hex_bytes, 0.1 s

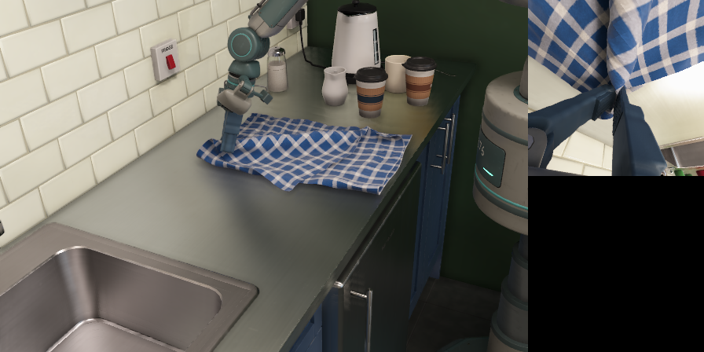R -120 609 1261, -27 96 -10, 13 -7 -99, 2. Camera 1564, -3 48 88, 100 5 0

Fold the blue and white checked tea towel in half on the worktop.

800800800800800800FFF
